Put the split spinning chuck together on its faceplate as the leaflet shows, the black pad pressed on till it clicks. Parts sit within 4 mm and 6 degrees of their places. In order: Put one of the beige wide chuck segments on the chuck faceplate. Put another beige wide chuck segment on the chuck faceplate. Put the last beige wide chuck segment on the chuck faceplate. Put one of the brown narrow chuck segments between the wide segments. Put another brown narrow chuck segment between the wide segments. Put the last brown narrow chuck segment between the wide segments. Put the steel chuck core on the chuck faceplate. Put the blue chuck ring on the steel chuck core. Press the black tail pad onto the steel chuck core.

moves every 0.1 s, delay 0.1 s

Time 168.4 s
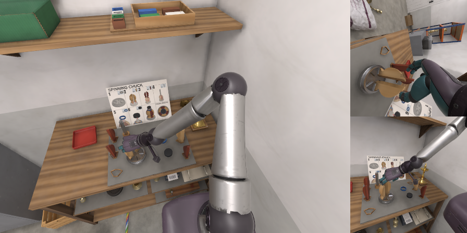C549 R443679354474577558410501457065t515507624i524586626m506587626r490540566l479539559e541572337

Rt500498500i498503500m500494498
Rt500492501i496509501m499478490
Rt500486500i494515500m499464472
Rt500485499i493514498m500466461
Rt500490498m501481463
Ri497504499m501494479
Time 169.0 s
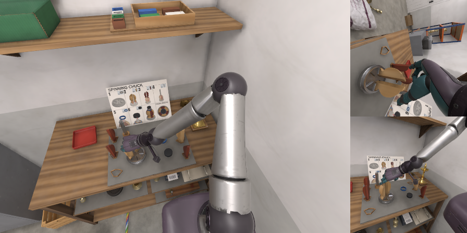C549 R443679354474577558410501457069t515491624i517604625m505546590r490540566l479539559e541572337

hold
Rm500500497
R501498499t500505501i500495501
R501492499t500511501i500488501
R503486500500501500500t500514501i500488501
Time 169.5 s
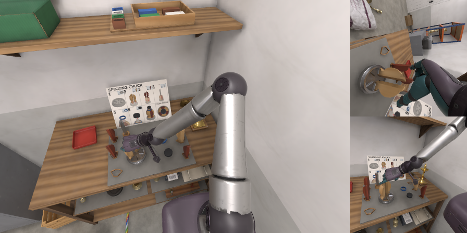C549 R443679354474577558410501457065t515492624i515600626m506544575r490540566l479539559e541572337

R511483504499504500500t500512500i500492499
R521484509497509499500t500511500i500491499
R537489518492518498500t500512500i500490500e514477482
R551494525488528496500t500512500i500488500e510472478
R559498530484537496500t500511500i500488500e504469475
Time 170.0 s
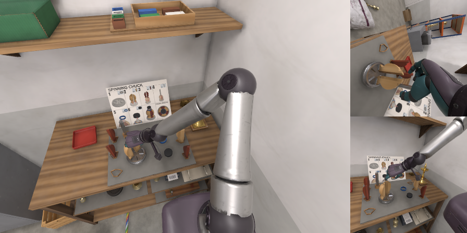C549 R450674357481580556405500468036t515512625i515582626m506543574r490540566l479539559e544566333

R562501532482543497500t500509500i500490500e495469473
R561502531481545499500t500507500i500495500e490471475
R559502531481546502500t501502500i500497500
R558502531481547504500i500498500
R558502531481547506500t501505499i501491499m500500499r500500499l500500499
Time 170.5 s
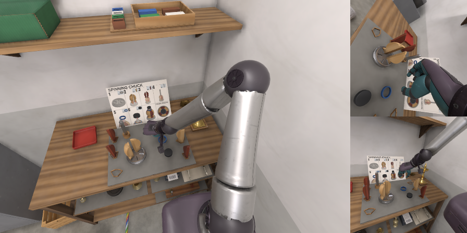C549 R474676368510592537403501522020t515523625i515571626m506543574r490540566l479539559e544556324

R560502531482547508500t500501500i500499500m500501500r499500500l501500500
R562503531483546510500t499501500m500500501l500500501
R564504531486544512500m500500501l500500501
R564505531488541512500
R560508528491534511500r501500500
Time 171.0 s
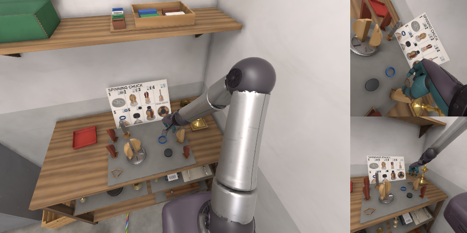C549 R497678380511599507433502574017t515524624i516569626m506544575r489540566l478539560e544552320

R551511523493526509500
R536514515496517506500
R522516509498510503500
R511512504
hold
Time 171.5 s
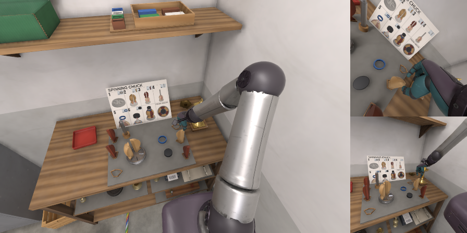C549 R512682387502600497457504590017t515524624i516569626m506544575r490540566l479539560e552556322

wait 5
R500500499
hold
hold
R500507497t500505500i499495500
R500515496
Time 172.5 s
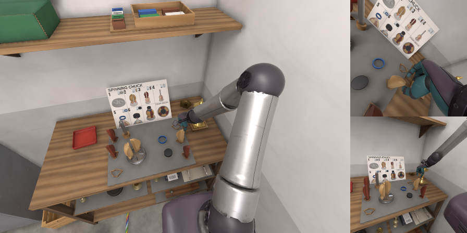C549 R513684387502600497458504591017t515525624i515569626m506544575r490540566l479539560e553558324

R500521496t500505500i500494500
R500521497t500504500i501494500
R500514498t500504500i501494500
Rt500504500i500494500
Rt500504500i500494500
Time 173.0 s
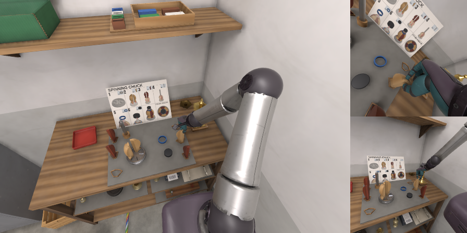C549 R512691386502600497458504591004t515532624i516559626m506543575r490540566l479539560e557563328

Rt500504500i501494500
R501500499t500505500i500496500
Rt500504499i501494498m500500499l500500499
Rt501508497i502490496m500500497r500500498l500501498
Rt501511495i502487494r500500497l501500497
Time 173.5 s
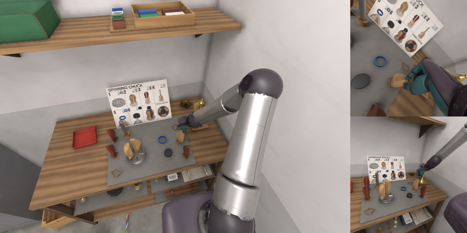C549 R512691386502600497458503591000t515535625i516555626m506544574r490540566l478539559e557564328

Ri502488495m500500497l501501497
Rt501513496i502488496m500500497r500500497
Rm500500497r500500497l500500498
Rm500500497l500500498
Ri502487495m500500497r499500497l500500498
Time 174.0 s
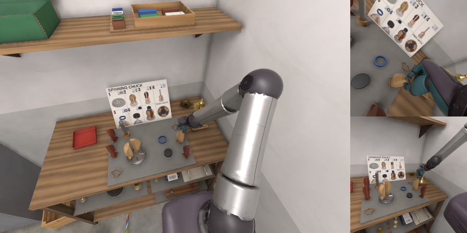C549 R512691386502600497458503591000t515535624i516555626m506544569r491540561l479540555e557564328

hold
R500498499t502512496m500500497r500501497l500501498
R501493499
R500486498m500500497r500501498l500501498
R496480496500504500500
R490477493500508501500e476478486
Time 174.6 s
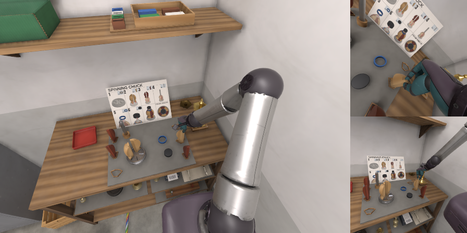C549 R512690386502600497458503591000t515535624i516555626m506544564r490541557l478541552e557563327

R479477489500518500500m500501499r500501499l500501499e460476485
R470478485501527500500e445476484
R464482481501536500500
R462484479501541500500
R463487479501544500500
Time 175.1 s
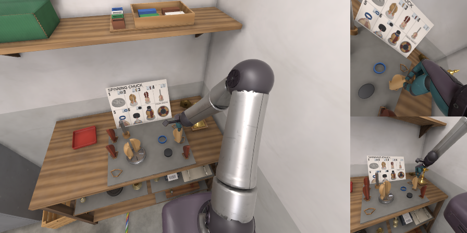C549 R504681383500600497481503598000t515535624i516555626m506545563r490542556l478542551e542554322

R465488479501545499500
R467491479501545499500
R468492479501545499500
R468494479500545499500
R469495480500546499500
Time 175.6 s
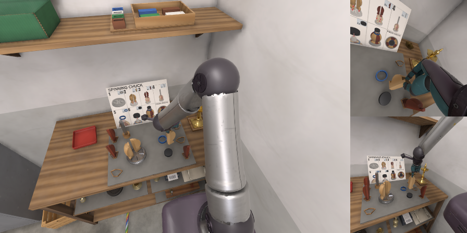C549 R491677376499600499538501592000t515535624i516555626m506545563r490542556l478542551e523552319

R468496481500546499500
R469498481500546499500
R468499481500545498500
R468500481500545498500
R468501482500545498500
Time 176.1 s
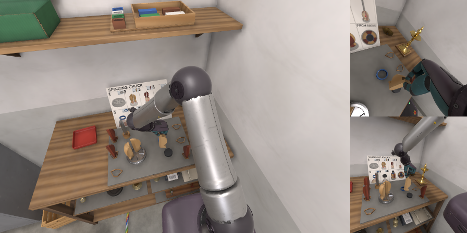C549 R479676369500600500584500554000t515535624i516555626m506545563r490542556l478542551e510559322

R468502482500545499500
R467504481500545499500
R466505481500545499500
R465506480499543499500
R465506481499540499500
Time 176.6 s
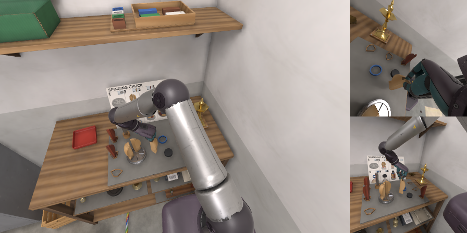C549 R466677362502600500600498497000t515535624i516555626m506545563r490542556l478542551e498572326

R466506481499535499500
R469505483500530500500
R474504485500523500500e490525507
R479503488500517500500e493522507
R487502492
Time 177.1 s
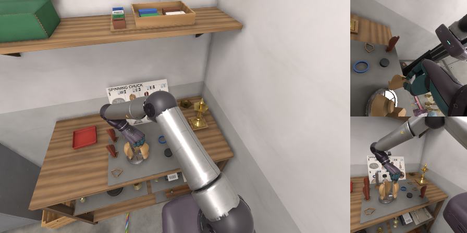C549 R453680356503600499588497452000t515535624i516555626m506545563r490542556l478542551e491584329

hold
R499499497500502500500
R501499498
hold
hold
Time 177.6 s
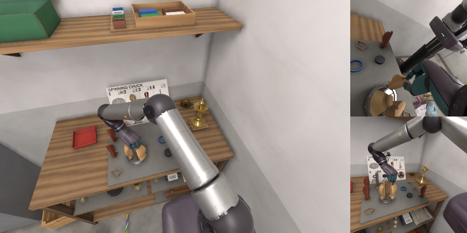C549 R450680354503600498583497445000t515535624i516555626m506545563r490542556l478542551e490587330

hold
hold
hold
R502499499500500501500
hold
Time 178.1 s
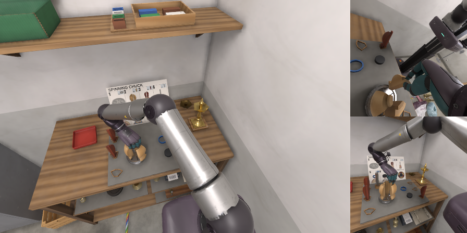C549 R450681354503600498583496445000t515535624i516555626m506545563r490542556l478542551e490587330

hold
hold
hold
R495498505499501499500
R490498510498501499500
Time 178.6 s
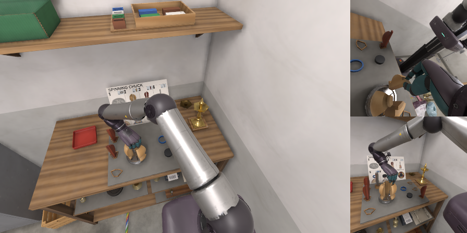C549 R450681354502600498583497445000t515535624i516555626m506545563r490542556l478542551e491587330

R487501512
R487504511
R492504506
R496502503
hold
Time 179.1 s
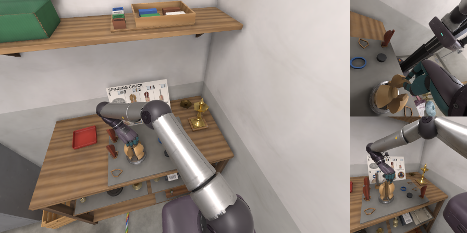C549 R446681358503600496583495444000t515535624i516555626m506545563r490542556l478542551e487594330

hold
hold
hold
R500500499
R499501500
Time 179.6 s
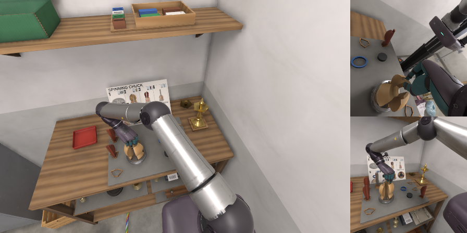C549 R445682358503600496583495444000t515535624i516555626m506545563r490542556l478542551e486595330

R499503501
R499504501
R500505500
R500505499
R501506499
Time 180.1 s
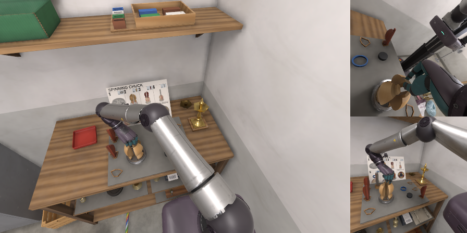C549 R444683359503600496583495444000t515535624i516555626m506545563r490542556l478542551e485597330

R501506499
R501505499
R501503499
hold
hold
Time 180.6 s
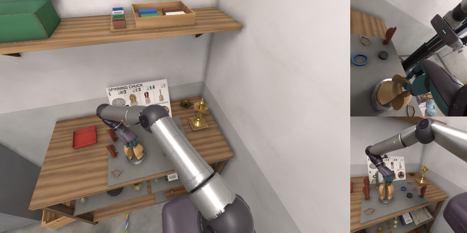C549 R444686359503600496583495444000t515535624i516555626m506545563r490542556l478542551e485599331

hold
Rt502509498i502490497r500501500
R501498499t501503499i501497499
R501496499t500499500i500501500r500499500
R501494499t500497500i499503500r500499500
R502491499t500495500i499504500
R502488499t500488500i499515499m500499505r500499504l500498503
R502484499t500492500i499512499m500499504r500499503l500499503
R500481499500499500500m500499507r500499507l501498505
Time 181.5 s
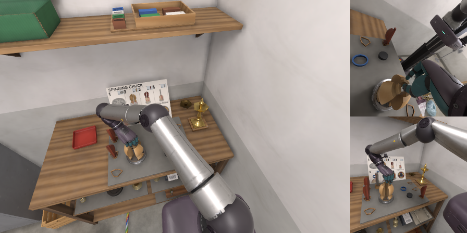C549 R444684359503600496583495444010t515529624i516562626m506544564r490541557l478542551e485598331

R495480498500494500500i500501500m500500504l501499503
R489481498500486500500m500501504l500500502
R483485498501474501500m500500502r500500502l500500502
R478490498501464501500m500500502r500500502
R476494498501457502500m500500502l500500502
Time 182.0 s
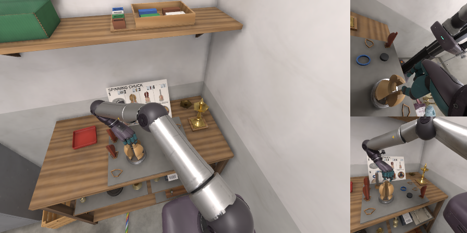C549 R441677359503600497589495454018t515524624i515570625m506544571r491540564l478540556e484595328

R476497498501453501500m500500502
R477498498501451501500m500500502l500500501e486483479
R478500498500450501500l501499501e490480480
R479500498500450502500l501499501
R480500499500450502500
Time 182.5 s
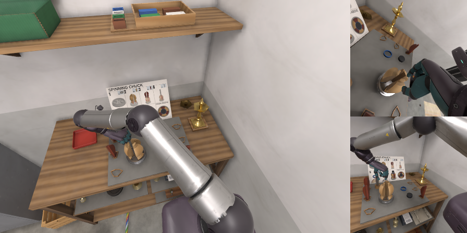C549 R432676359503600499599498512018t515524624i515570625m506543574r491540566l478540559e478589321

R480500498500450502500
R481501498500450502500
R481501498500450501500
R481501499499451501500
R480501498499451501500
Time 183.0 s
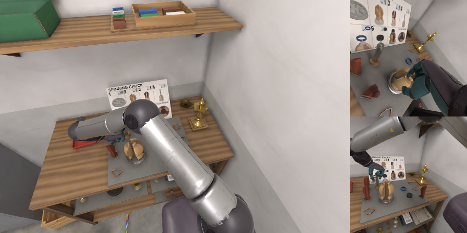C549 R424677359501600500570500571018t515524624i515570625m506544574r491540566l479539559e480580318

R479502498499450501500
R479502498499450501500
R478503498499451501500
R478503499498453501500e515494509
R477505499498456501500
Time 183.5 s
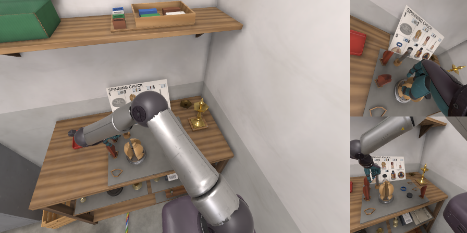C549 R415678358501600498512502599018t515524624i515570625m506544574r491540566l479539559e486574319

R479506499499462501500
R481507499499468501500
R487511499499478501500
R492513499499487501500
R496511499500494501500
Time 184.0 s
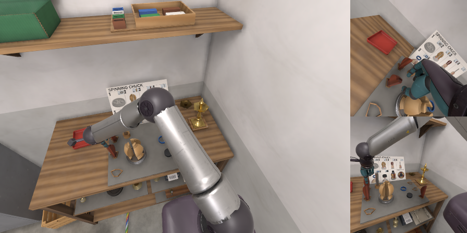C549 R407681358502600497463504593018t515524624i515570625m506544574r491540566l479539559e490575323

hold
hold
hold
hold
R502507500t500504500i500495500
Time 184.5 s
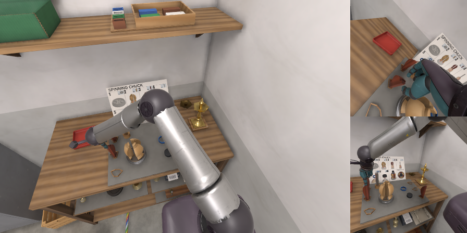C549 R406684358501600497458503591018t515524624i515570625m506544574r491540566l479539559e489577324

R503515500
R503520500t500504500i500495500
R502520500t500504500i500495500
R501514499t500504500i500495500
Rt500504500i501494500
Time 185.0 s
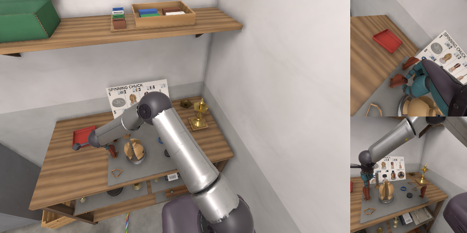C549 R406690358501600497458504591008t515530624i515562626m506544574r491540566l479539559e488580325

Rt500504500i501494500
Rt500504500i501494500
Rt499504500i500494500
Rt500501500i500497499
Rt501505498i501494497m500500499l500500499
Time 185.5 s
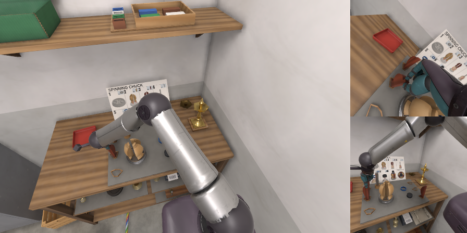C549 R406691358501600497458503591001t515534625i516556627m506544574r491540566l479539559e487581325

Rt502510497i502491496m500500497r500500497l500500498
Rt501512496i502489496l501500497
Rm500500497r499500497
Rm500500497r499500497l501500497
Ri502488496m500500497r500500497
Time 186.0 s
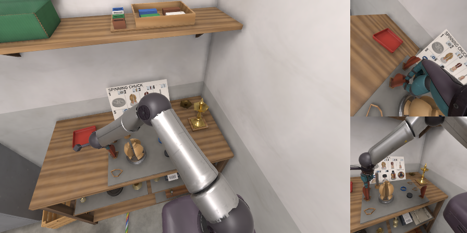C549 R406691358501600497458503591000t515535624i516555626m507544570r490540562l479539556e487581325

Rm500500497r500500497l500500498
Rm500500497r500501497l500500498
R501498499
R501493499m500500497r500501498l500501498
R502487500
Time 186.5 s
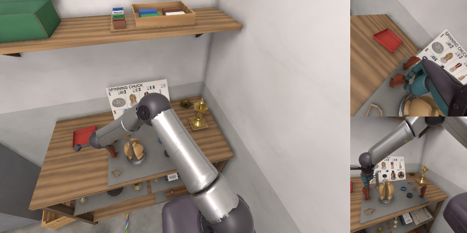C549 R406691358501600497458503591000t515535624i517555626m507544566r490541558l479539553e487581325

R505480502500498500500
R510478505500495500500i501489496m500501498r500501499l500501499
R519479511501487501500
R527483517502479502500
R533487520503472502500t502511497r499501499l500501500
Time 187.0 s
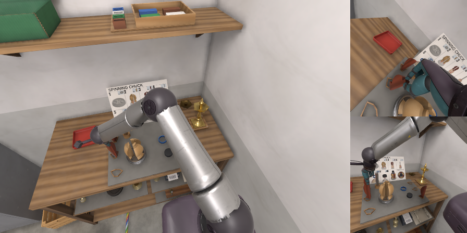C549 R409684360501600497452503587000t515535624i516555626m507545563r490542557l478541551e491577326

R535490521503469503500
R533492519503471503500
R530494518502474503500
R525495515501480502500
R521496513501486501500
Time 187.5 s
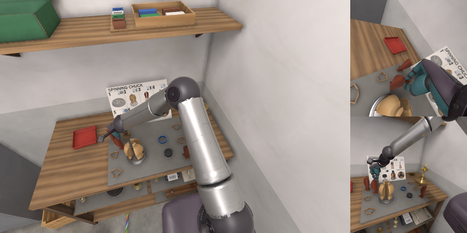C549 R421681368499600501423498564000t515535624i516555626m507545563r490543556l478542551e508573332

R514497508501491501500
hold
R504499500500498501500
hold
hold
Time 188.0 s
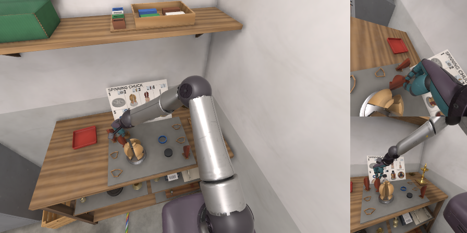C549 R425681371497600502417497555000t515535624i516555626m507545563r490543556l478542551e516574336

R502499499
R503499498
R508498494500502500500
R515498489501505501500
R523498484501507501500
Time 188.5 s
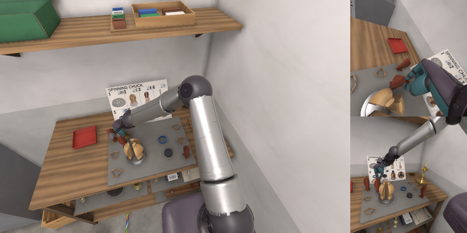C549 R426681371497600501417497556000t515535624i516555626m507545563r490543556l478542551e517574336

R527499480501508502500e502478485
R526502482e512490496
R521504486500504501500
R514504491
hold
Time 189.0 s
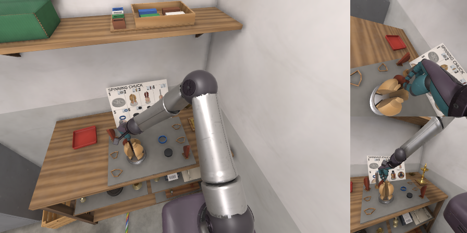C549 R434681365496600503422495563000t515535624i516555626m507545563r490543556l478542551e518567332

hold
hold
hold
hold
R502500499
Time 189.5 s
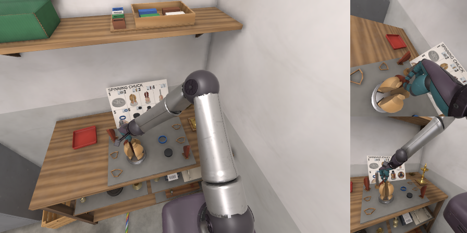C549 R435682364496600503422495563000t515535624i516555626m507545563r490543556l478542551e520567332

R503501498
R504502497
R504504497
R503505498
R502506498
